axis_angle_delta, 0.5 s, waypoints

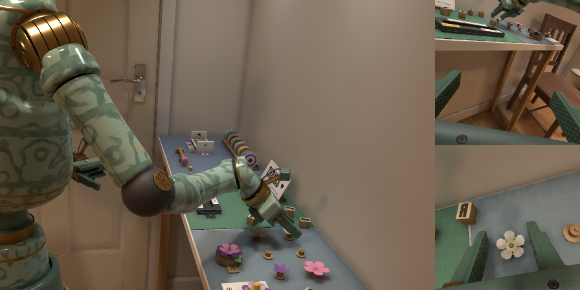R 583 -392 831, 69 -30 -66, -41 -91 0, 47. L 296 71 814, 41 -91 -12, -90 -42 9, 110. Base. Camera -170 -1102 1353, 55 78 -31, 83 -55 9

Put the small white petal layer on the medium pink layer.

right position: -0.3 0.0 0.0
left position: 0.0 0.0 0.0
base: 0.0 0.0 0.0
